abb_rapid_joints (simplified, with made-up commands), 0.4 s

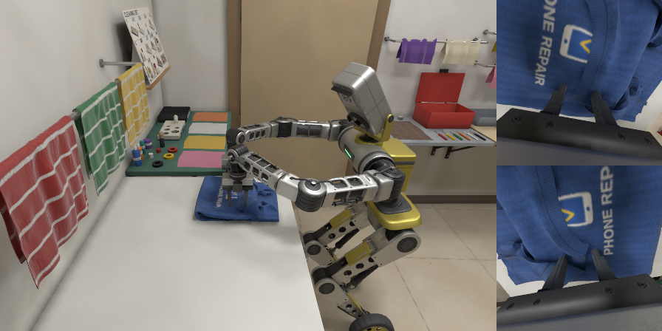R joints 92 4 -81 51 86 -99 -43, 558 -34 822, 0 0 -100, 100 -2 0, 47. L joints 91 19 -79 64 86 -100 -47, 554 118 823, 0 0 -100, -100 2 0, 47. Torso joints 219. Base. Camera 581 1110 1526, -6 -88 -48, -100 5 2
T_ROB_R: MoveAbsJ [92.4,4.5,-80.8,51.1,85.9,-99.0,-42.5], v10, fine, tool0;
T_ROB_R: g_MoveTo 46.6;
T_ROB_L: MoveAbsJ [90.9,19.5,-79.1,64.3,85.7,-100.2,-46.9], v10, fine, tool0;
T_ROB_L: g_MoveTo 46.9;
Set_torso [218.8];
Set_base [0.0,0.0,0.0];

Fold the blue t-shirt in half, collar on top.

T_ROB_R: MoveAbsJ [90.5,4.9,-81.1,52.0,84.8,-97.4,-42.2], v50, fine, tool0;
T_ROB_R: g_MoveTo 43.6;
T_ROB_L: MoveAbsJ [89.0,19.9,-79.4,64.8,84.9,-98.7,-46.9], v50, fine, tool0;
T_ROB_L: g_MoveTo 46.6;
Set_base [0.1,0.0,0.0];
